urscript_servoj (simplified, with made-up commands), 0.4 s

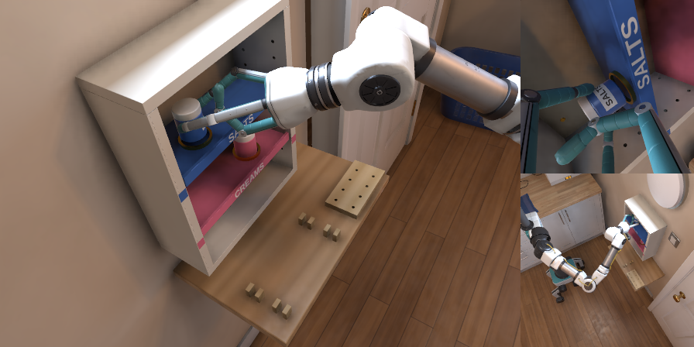R joints 57 56 -30 102 -114 52 68, 744 -213 373, 84 38 -38, -53 71 -46, 56, tips 0 -27 200, -38 -22 123, -27 18 200. Torso joints 295. Base. Camera 326 82 759, 49 -49 -72, -77 -62 -10
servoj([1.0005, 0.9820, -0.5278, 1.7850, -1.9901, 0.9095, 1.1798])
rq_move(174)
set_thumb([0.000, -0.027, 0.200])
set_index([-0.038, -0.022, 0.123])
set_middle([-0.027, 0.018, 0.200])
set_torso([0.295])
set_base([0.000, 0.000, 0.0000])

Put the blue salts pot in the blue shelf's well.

servoj([0.9779, 0.9870, -0.5277, 1.7898, -1.9961, 0.8894, 1.1792])
rq_move(195)
set_thumb([0.000, -0.020, 0.198])
set_index([-0.038, -0.022, 0.122])
set_middle([-0.020, 0.008, 0.198])
set_base([0.000, 0.000, 0.0002])
